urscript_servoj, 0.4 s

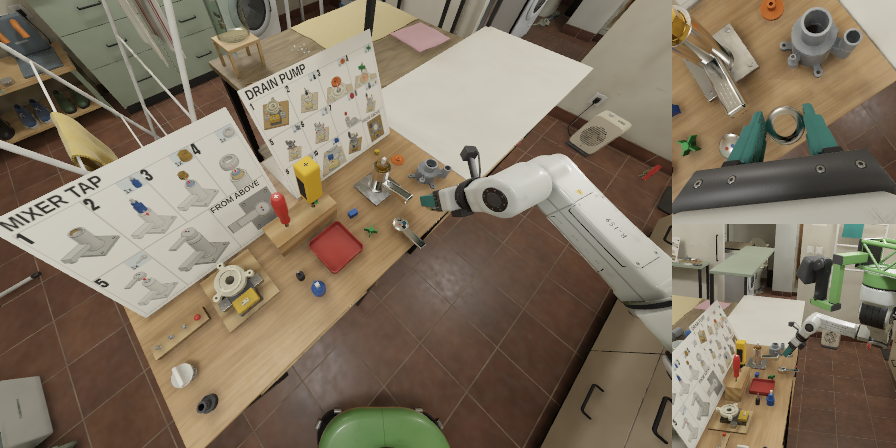R joints 74 55 -92 102 -131 64 11, 839 -69 69, 50 15 -85, 29 -96 0, 47. Torso joints 553. Base. Head 0 63. Camera 505 195 573, 45 0 -89, 0 -100 0
servoj([1.2989, 0.9557, -1.6077, 1.7822, -2.2816, 1.1206, 0.1876])
rq_move(127)
set_torso([0.553])
set_base([0.000, 0.000, 0.0000])
set_head([-0.0016, 1.0995])

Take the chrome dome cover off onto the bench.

servoj([1.3348, 0.9100, -1.6719, 1.7043, -2.2899, 1.0251, 0.0944])
rq_move(154)
set_base([0.000, 0.000, -0.0001])
set_head([-0.0001, 1.0976])
